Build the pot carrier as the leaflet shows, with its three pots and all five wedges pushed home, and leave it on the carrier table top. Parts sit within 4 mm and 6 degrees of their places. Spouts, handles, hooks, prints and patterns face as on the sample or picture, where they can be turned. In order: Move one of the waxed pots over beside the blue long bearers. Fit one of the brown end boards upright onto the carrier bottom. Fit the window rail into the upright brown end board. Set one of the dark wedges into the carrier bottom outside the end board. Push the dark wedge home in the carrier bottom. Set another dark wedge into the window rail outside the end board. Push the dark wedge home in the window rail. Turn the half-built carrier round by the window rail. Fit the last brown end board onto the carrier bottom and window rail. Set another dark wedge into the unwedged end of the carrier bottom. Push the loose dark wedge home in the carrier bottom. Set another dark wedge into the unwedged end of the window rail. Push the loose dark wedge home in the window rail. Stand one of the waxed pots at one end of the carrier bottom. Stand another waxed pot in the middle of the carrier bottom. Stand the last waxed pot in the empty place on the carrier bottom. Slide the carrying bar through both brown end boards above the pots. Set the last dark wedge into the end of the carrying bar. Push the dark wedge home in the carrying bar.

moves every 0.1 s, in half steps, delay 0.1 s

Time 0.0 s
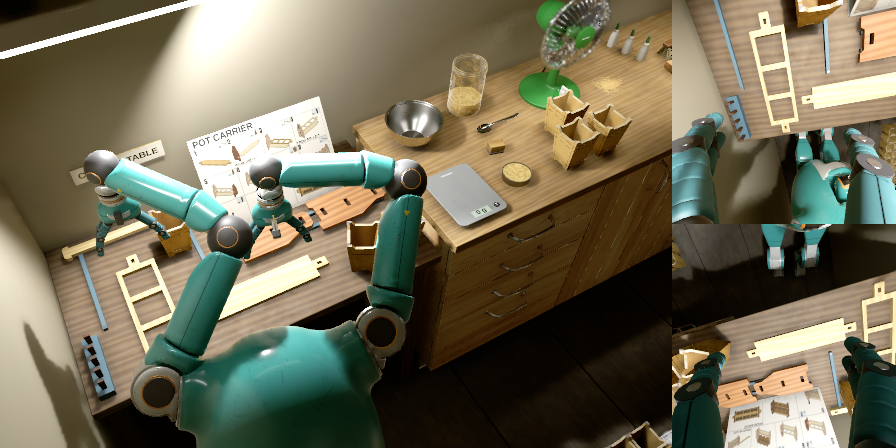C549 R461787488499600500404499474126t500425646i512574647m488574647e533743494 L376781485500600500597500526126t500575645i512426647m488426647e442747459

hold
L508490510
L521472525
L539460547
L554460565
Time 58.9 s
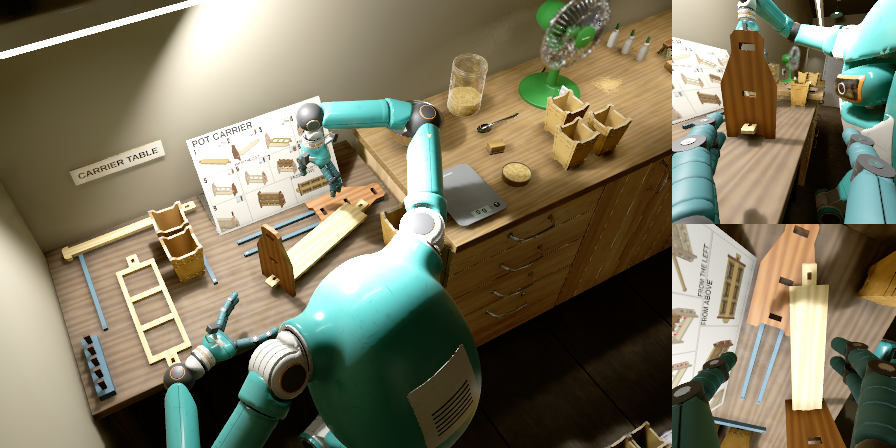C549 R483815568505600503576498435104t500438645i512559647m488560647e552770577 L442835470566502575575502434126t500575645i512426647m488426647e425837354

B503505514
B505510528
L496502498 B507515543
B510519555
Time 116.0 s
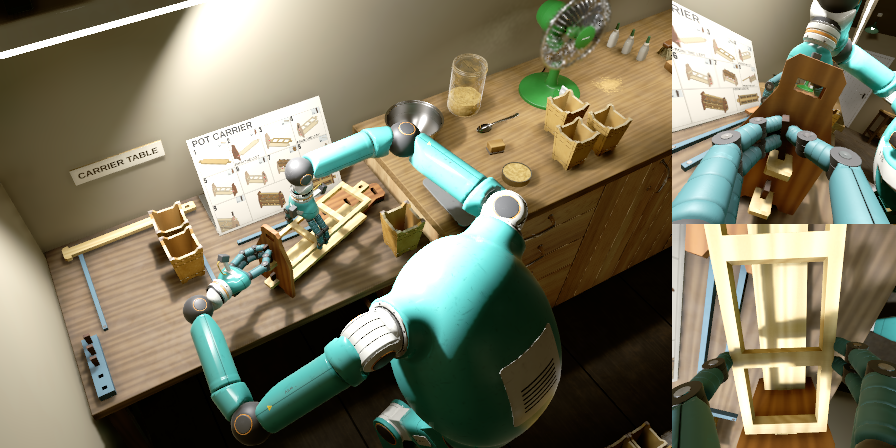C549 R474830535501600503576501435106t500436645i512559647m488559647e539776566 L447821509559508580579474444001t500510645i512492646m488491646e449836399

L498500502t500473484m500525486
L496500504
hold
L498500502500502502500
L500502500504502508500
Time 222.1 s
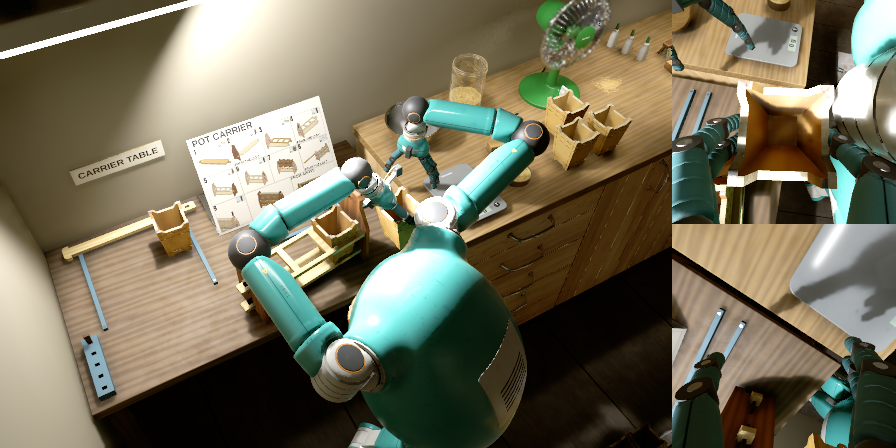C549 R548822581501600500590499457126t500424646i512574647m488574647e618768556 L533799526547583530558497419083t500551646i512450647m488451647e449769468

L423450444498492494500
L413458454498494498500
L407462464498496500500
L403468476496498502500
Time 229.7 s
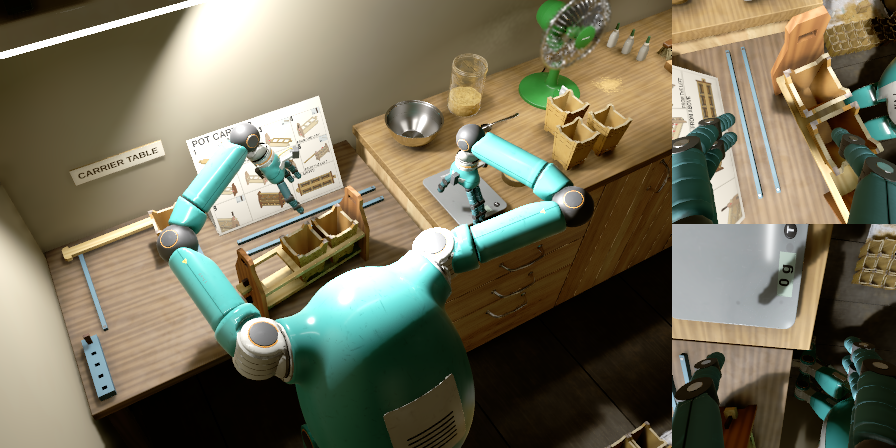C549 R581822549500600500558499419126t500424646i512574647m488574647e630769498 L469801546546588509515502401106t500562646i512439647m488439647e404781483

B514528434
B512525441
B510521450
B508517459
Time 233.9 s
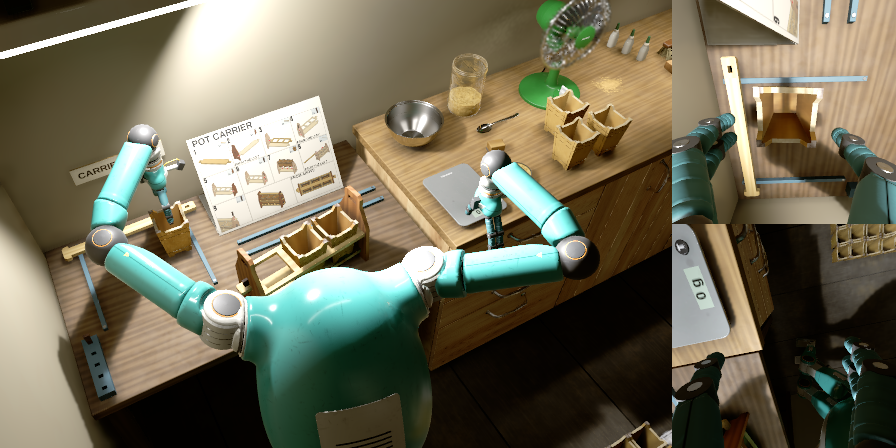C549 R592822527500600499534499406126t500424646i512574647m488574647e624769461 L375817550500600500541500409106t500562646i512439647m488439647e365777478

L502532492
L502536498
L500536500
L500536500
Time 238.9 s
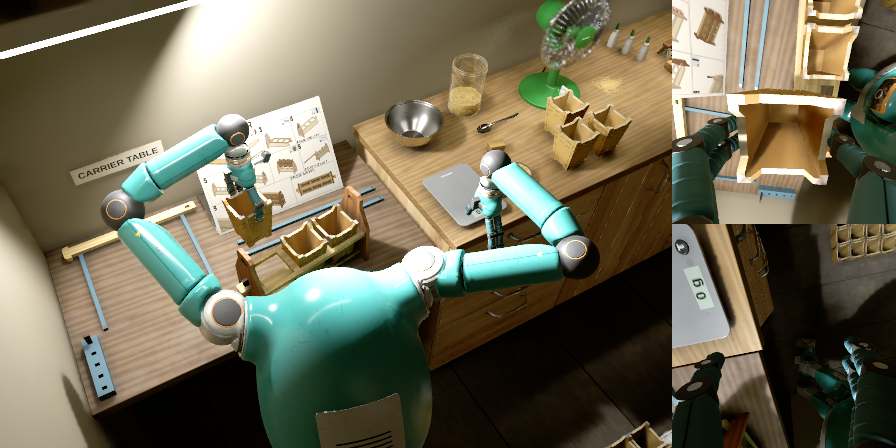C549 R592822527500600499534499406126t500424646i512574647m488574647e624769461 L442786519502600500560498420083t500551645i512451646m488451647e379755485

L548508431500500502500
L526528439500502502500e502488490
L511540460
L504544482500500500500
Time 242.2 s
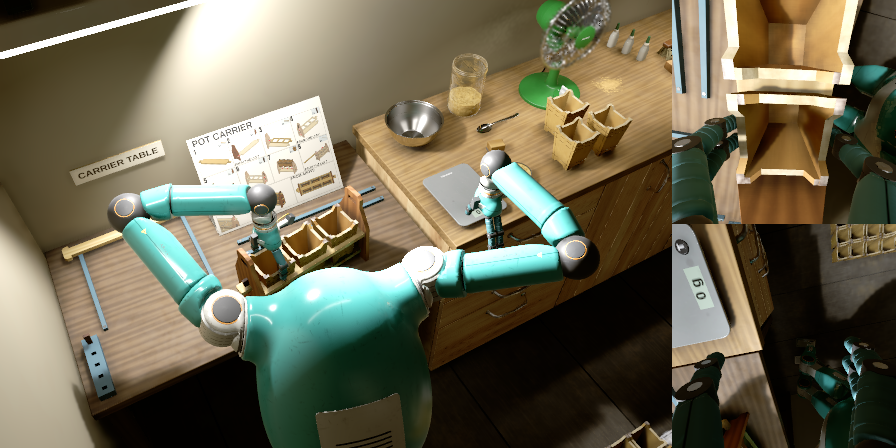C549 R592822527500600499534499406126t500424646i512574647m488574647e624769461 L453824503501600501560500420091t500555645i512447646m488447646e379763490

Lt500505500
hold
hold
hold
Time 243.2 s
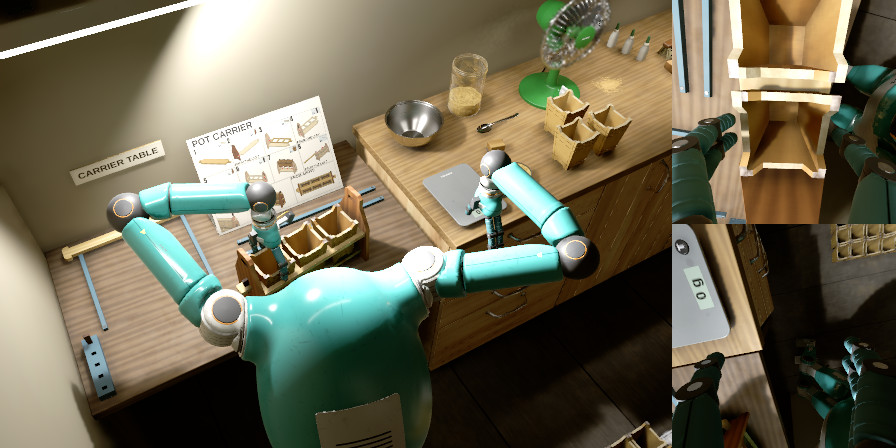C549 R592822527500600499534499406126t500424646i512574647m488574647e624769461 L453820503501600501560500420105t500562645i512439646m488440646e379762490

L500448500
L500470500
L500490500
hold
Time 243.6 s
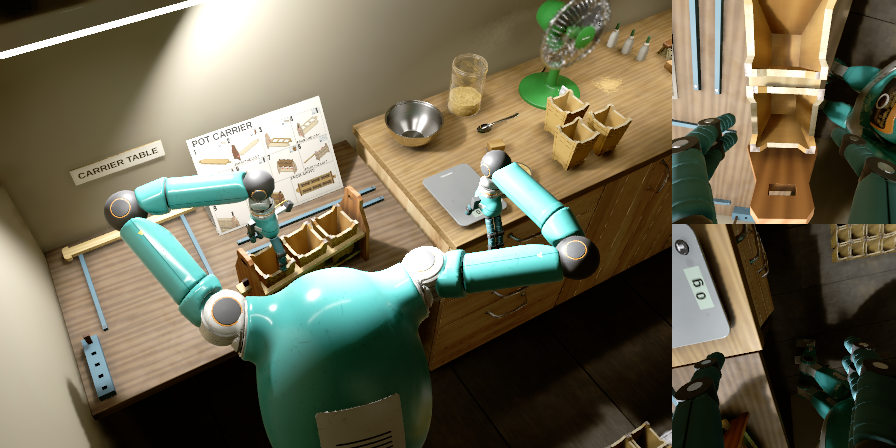C549 R592822527500600499534499406126t500424646i512574647m488574647e624769461 L453811503501600501560500420105t500562645i512439646m488440646e379758488

hold
L502496510500512500500t500494500i500505500m500505500
L505488522498524500500t500486500i500513500m500512500
L505484542498536500500m500512500
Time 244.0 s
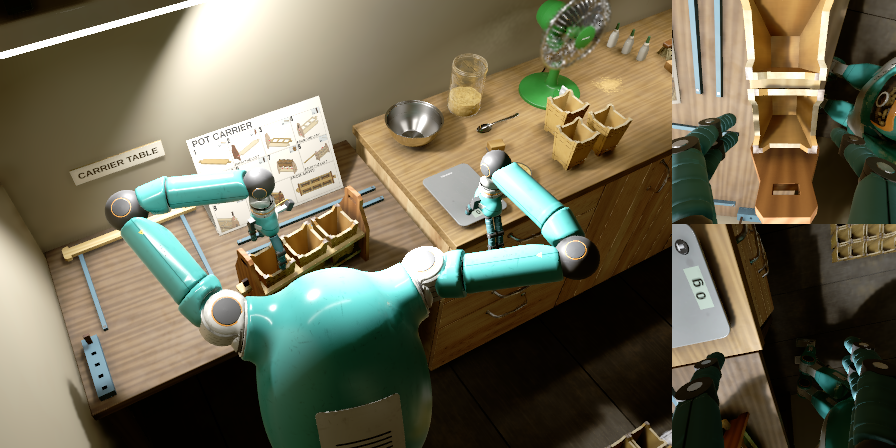C549 R592822527500600499534499406126t500424646i512574647m488574647e624769461 L453810504501600501555500416100t500559645i512442646m488442646e379758488

L503484558496546500500i500512500m500512500
L494486564496550502500t500496500i500512500m500512500
L484490562496552502500t500497500i500512500m500512500
L471494557496554502500t500495500i500512500m500512500e504514512
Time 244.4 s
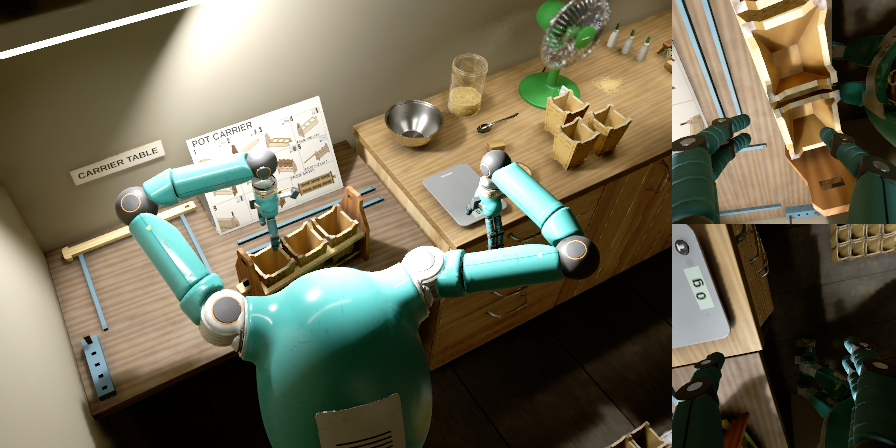C549 R592822527500600499534499406126t500424646i512574647m488574647e624769461 L452807517499600498524498403074t500548645i512457646m488457646e383761494

L463496551494554504500t500492500i500505500m500505500e500510506
L455498543494554504500t500491500i500505500m500505500e496500496
L449502539494554504500t500489500m500503500e490492486
L441504533494554504500t500497500i500504500m500504500e486488480
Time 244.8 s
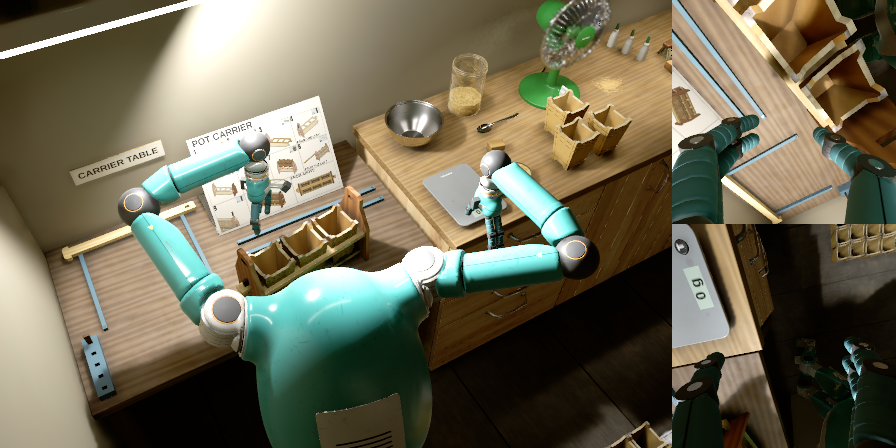C549 R592822527500600499534499406126t500424646i512574647m488574647e624769461 L444806527495600495484494402057t500540645i512466646m488465647e383764495

L435506528494554504500t500498500i500502500m500502500e483488476
L431508524494554502500t500497500i500502500m500502500e479494475
L427510522494554502500t500490498i500506499m500506499e473510477
L422512520494554502500t500498500i500502500m500502500e473512477
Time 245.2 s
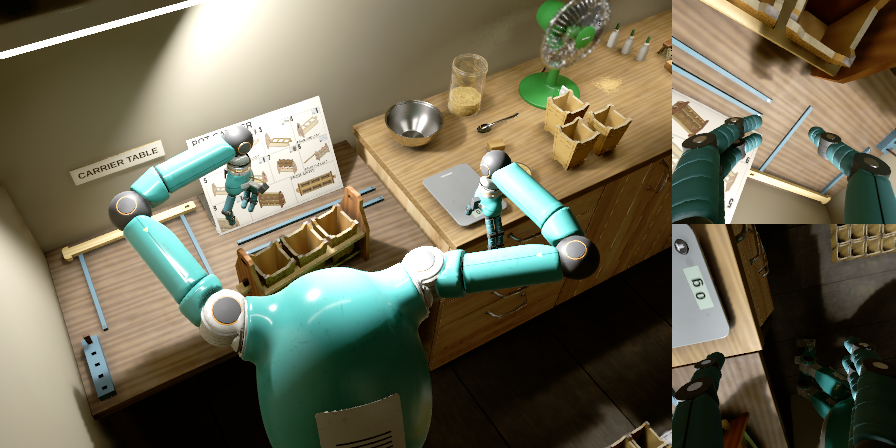C549 R592822527500600499534499406126t500424646i512574647m488574647e624769461 L429808533489599493447489416049t500535645i512469647m488468647e380762491

L422514516494554502500t500500501i500499500m500499500e475502471
L420514514494554504500t500503501e475502469
L418514514496554502500i500497500e473512471
L416516514496554502500e471516469
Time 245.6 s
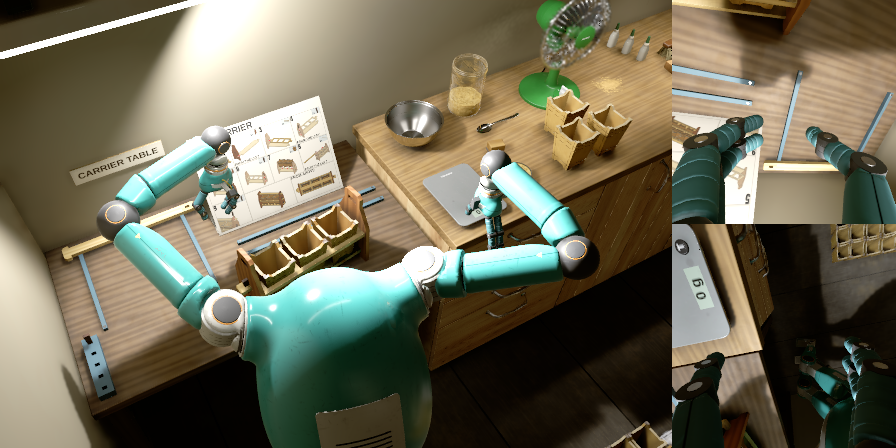C549 R592822527500600499534499406126t500424646i512574647m488574647e624769461 L411811537484599494419484444047t500533646i512469646m488469646e374763485

L414516514496554502500
L414518514496554502500
L416520514496554500500
L416520514496554500500
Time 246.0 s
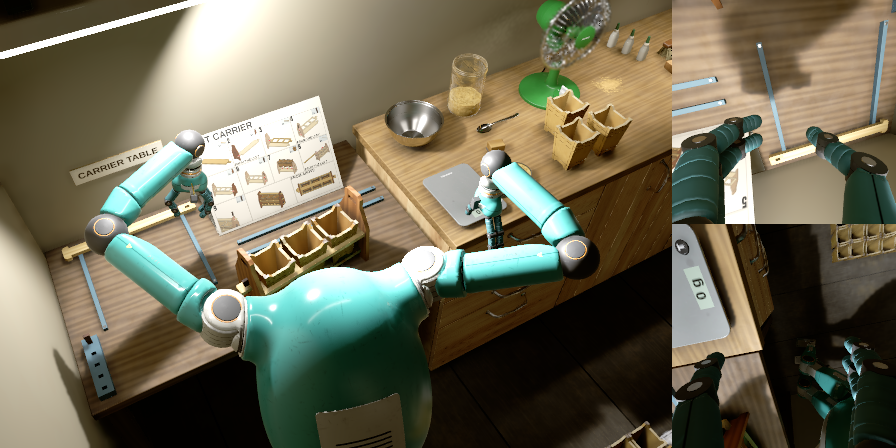C549 R592822527500600499534499406126t500424646i512574647m488574647e624769461 L393815540481598498404481481048t500533646i512468646m488469646e368767478

L416520516498554500500
L418522520498554500500
L421522522498554498500e490508482
L423524524498554498500
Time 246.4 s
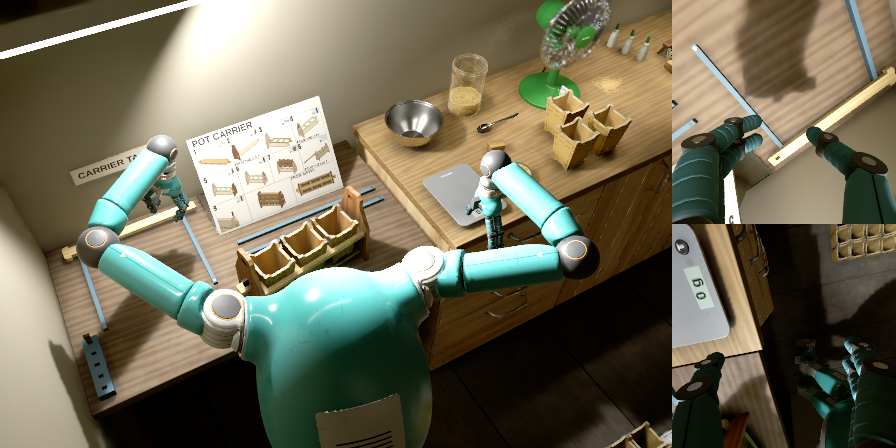C549 R592822527500600499534499406126t500424646i512574647m488574647e624769461 L374819545481598503404481521048t500533646i512468646m488469646e364771473

L425524526500554498500
L429528532500556498500
L433530536500554498500
L441534537500552498500
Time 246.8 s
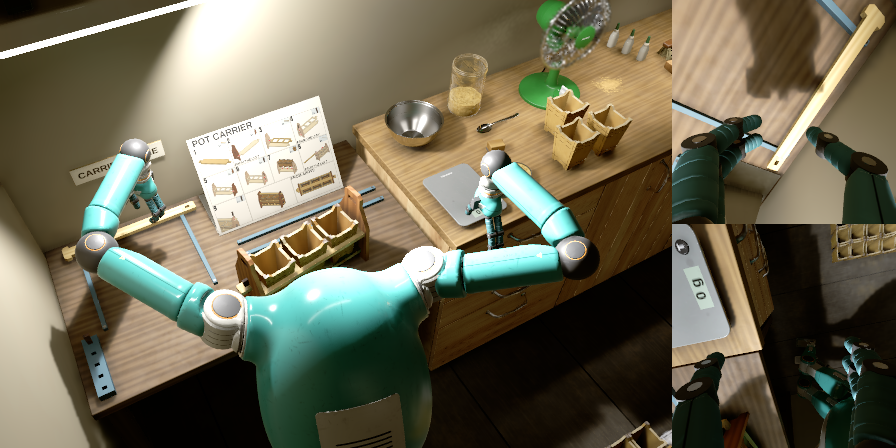C549 R592822527500600499534499406126t500424646i512574647m488574647e624769461 L358825551485598509420483557048t500533646i512468646m488469646e362774471

L451536537500548496500
L463540537500542498500
L473542533502536498500
L483544522502526500500
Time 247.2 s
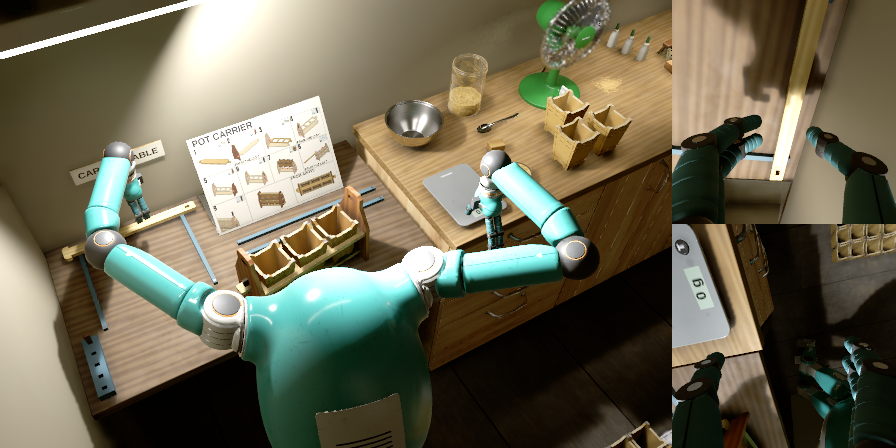C549 R592822527500600499534499406126t500424646i512574647m488574647e624769461 L348833559491599512443485581048t500533646i512468646m488469646e364779478

L490544514502518500500
L494538508
L496530504
L500516502
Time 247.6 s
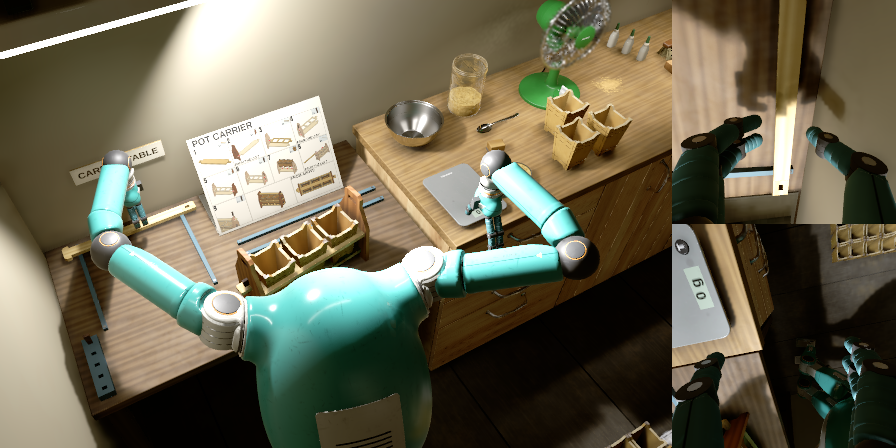C549 R592822527500600499534499406126t500424646i512574647m488574647e624769461 L346842562493599514452484586048t500533646i512468646m488469646e365784481

hold
hold
hold
L500512500500502502500
L502524502502502504500
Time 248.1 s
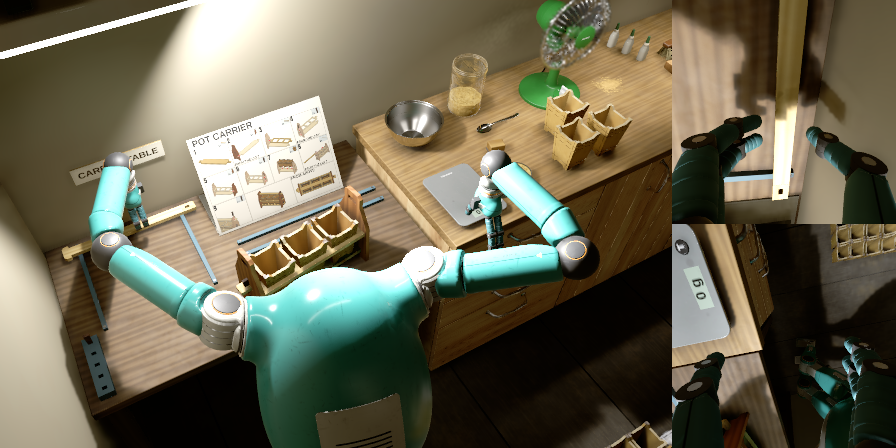C549 R592822527500600499534499406126t500424646i512574647m488574647e624769461 L346843562492599514452484586048t500533646i512468646m488469646e365785481

L500530502
L498530502
L498532504
L498528504
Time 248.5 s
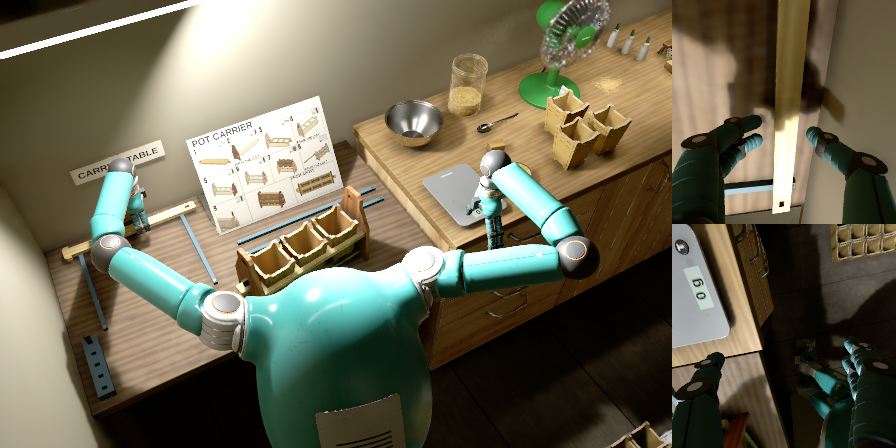C549 R592822527500600499534499406126t500424646i512574647m488574647e624769461 L346849563491598515453482587048t500533646i512468646m488469646e364788481

L498522502
L498514502
hold
L500502500
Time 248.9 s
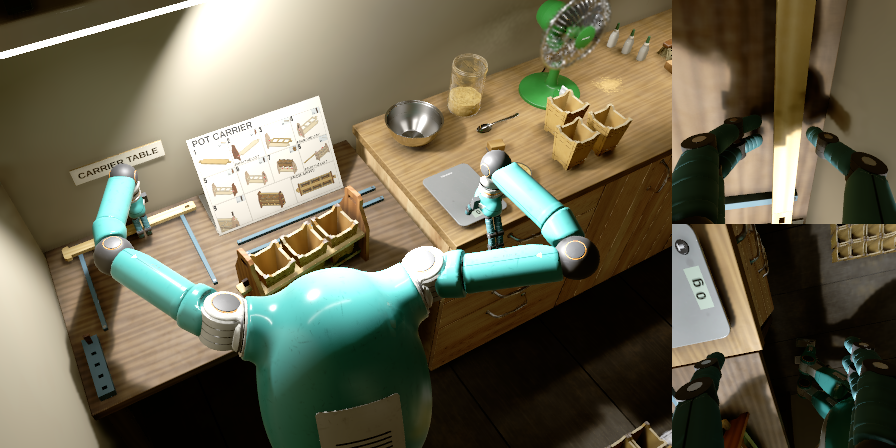C549 R592822527500600499534499406126t500424646i512574647m488574647e624769461 L346854563491598515453482587048t500533646i512468646m488469646e365790482

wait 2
Lt500496500i500504500m500504500
Lt500495500
Lt500495500i500505500m500505500
Lt500495500i500504500m500505500
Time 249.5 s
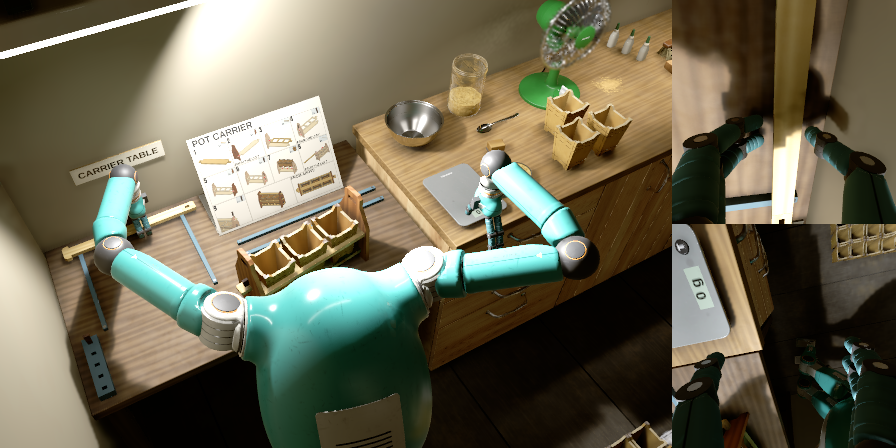C549 R592822527500600499534499406126t500424646i512574647m488574647e624769461 L346854563491598515453482587043t500531646i512470646m488471646e365790482

Lt500495500i500504500m500504500
Lt500495500i500504500m500504500
Lt500494500i500504500m500504500
Lt500494499i500504500m500504500
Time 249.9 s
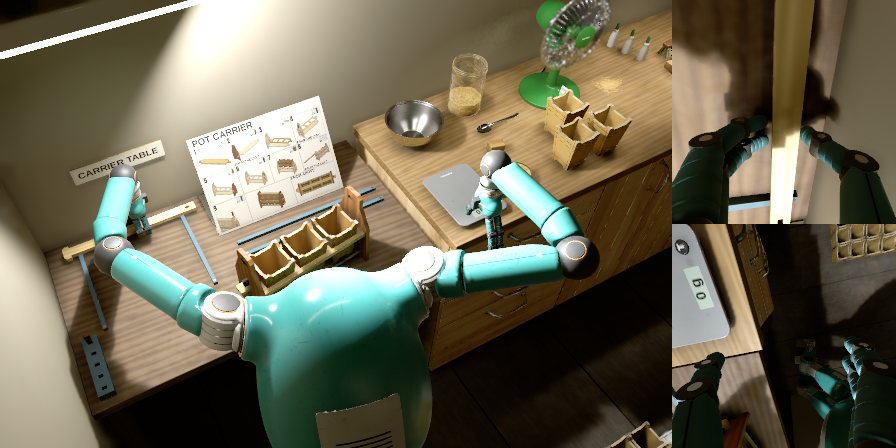C549 R592822527500600499534499406126t500424646i512574647m488574647e624769461 L346854563491598515453482587033t500525646i512475646m488476646e365790482

Lt500499499i500504500m500504500
Li500501500m500499500
Lt500490497i500505498m500506498
Lt500481493i500511496m500512496
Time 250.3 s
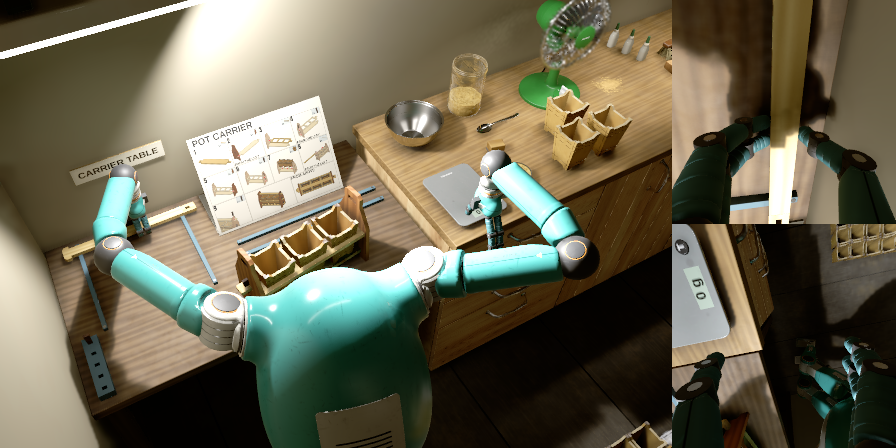C549 R592822527500600499534499406126t500424646i512574647m488574647e624769461 L346854563491598515453482587029t500524645i512478646m488478647e365790482

Lt500475490i500517494m500518494
hold
Lt500479491m500519493
hold
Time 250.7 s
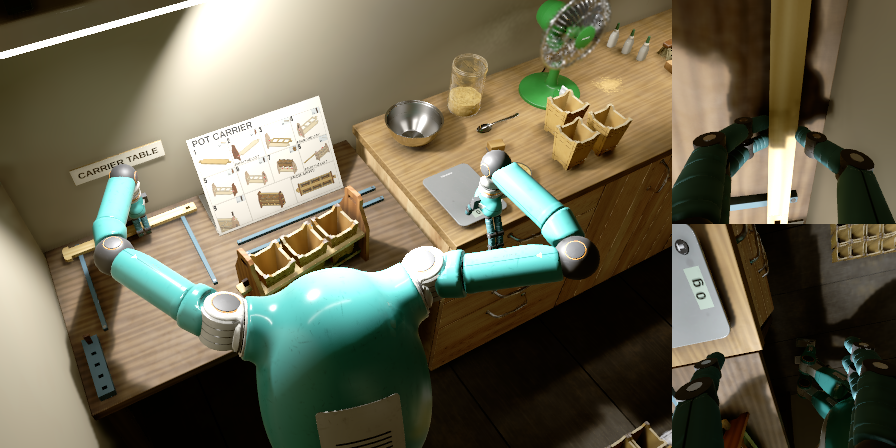C549 R592822527500600499534499406126t500424646i512574647m488574647e624769461 L346854563491598515453482587024t500520645i512478646m488478646e365790482

hold
L500488502
L500472500
L502452500e502472496
L502436496
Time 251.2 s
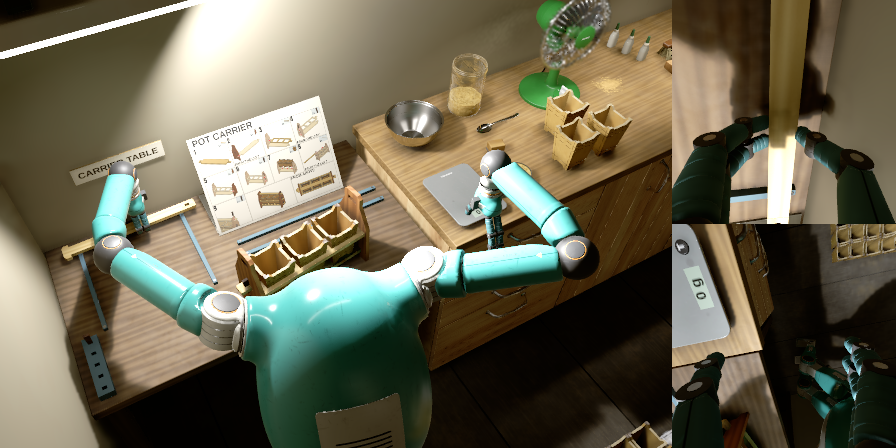C549 R592822527500600499534499406126t500424646i512574647m488574647e624769461 L346850563491598515453482587024t500520645i512478646m488478646e365789482

L502422488500500502500
L503418478500500504500
L505414464500498508500
L509420450500496510500
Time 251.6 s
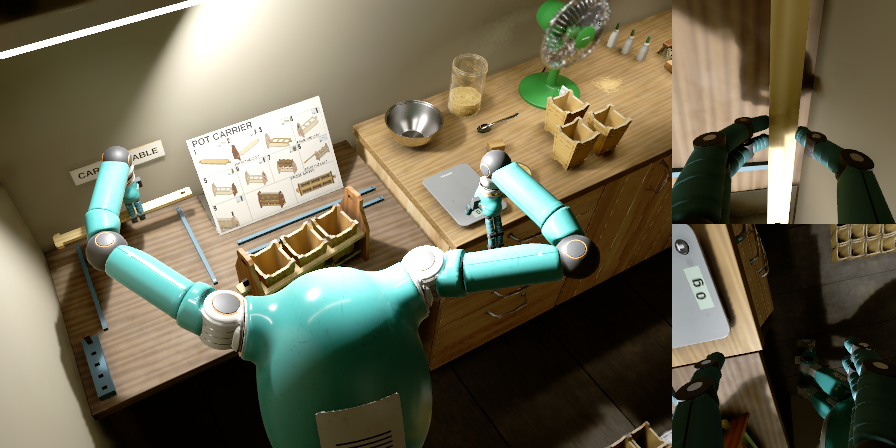C549 R592822527500600499534499406126t500424646i512574647m488574647e624768461 L346833560489598516453481586024t500520645i512478646m488478646e364782478

L515424446
L521428449
L521436453498502496500
L517448456498502494500
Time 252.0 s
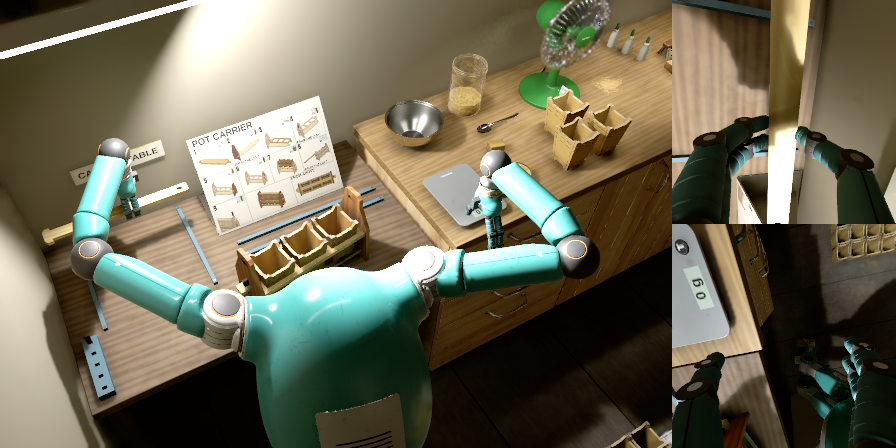C549 R592822527500600499534499406126t500424646i512574647m488574647e624768461 L350817549485598516453479586024t500520645i512478646m488478646e360775467

L513470460498502492500
L507488466500502492500
L503498480500502494500
hold
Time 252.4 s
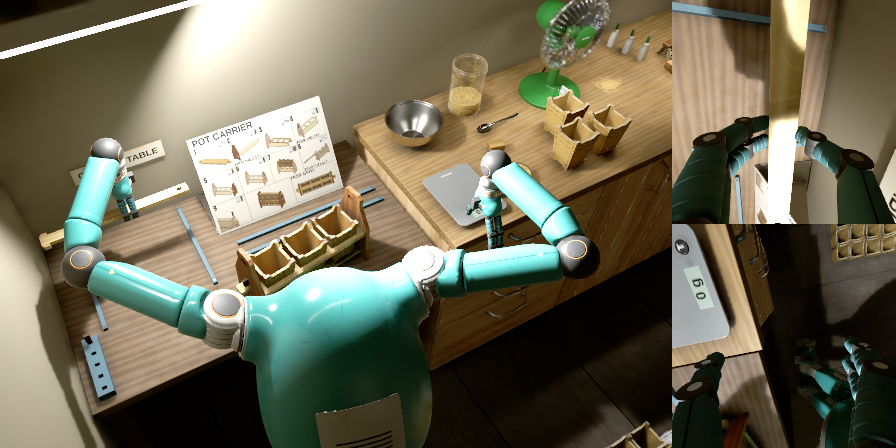C549 R592822527500600499534499406126t500424646i512574647m488574647e624768461 L352811540490598516453481586024t500520645i512478646m488478646e359772460

hold
hold
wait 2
L500502500
hold
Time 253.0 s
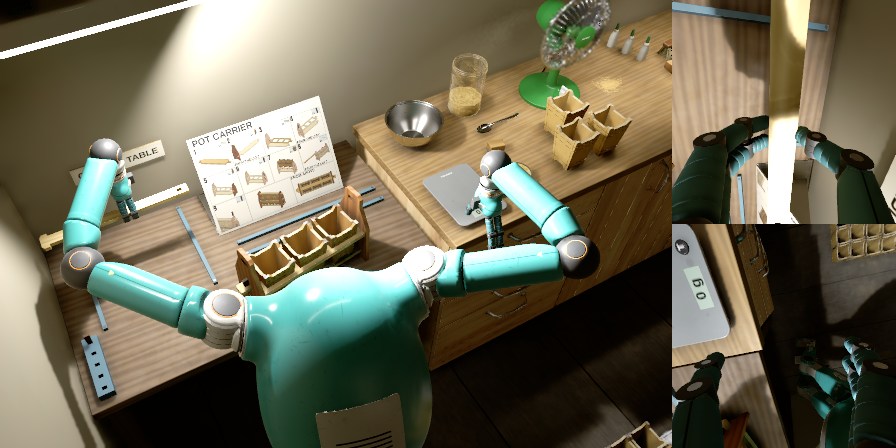C549 R592822527500600499534499406126t500424646i512574647m488574647e624768461 L352811540491598516453482587024t500520645i512478646m488478646e358772459

hold
hold
B500499500
B500496500
B501492500
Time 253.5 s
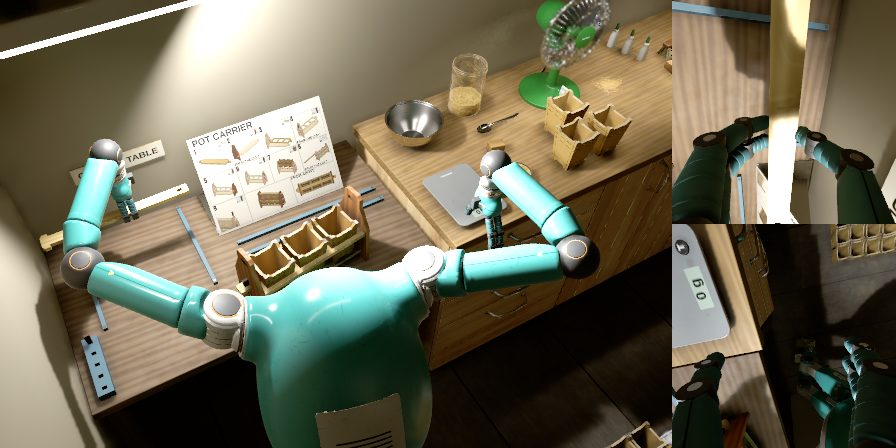C549 R592822527501600499534499406126t500424646i512574647m488574647e624768461 L352812540491598516453482587024t500520645i512478646m488478646e358772459

L502498500t500480492i500518494 B501488500
B502484500
B502480499
B502476499
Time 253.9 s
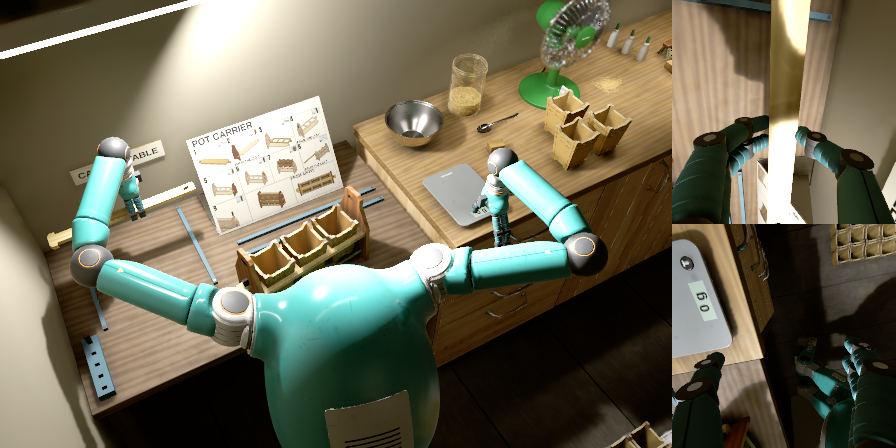C549 R597822529501600499534499406126t500424646i512574647m488574647e628768463 L358812542491598516453482587024t500520645i512478646m488478646e363772461

B502473499
B503470500
B503468500
B503466499
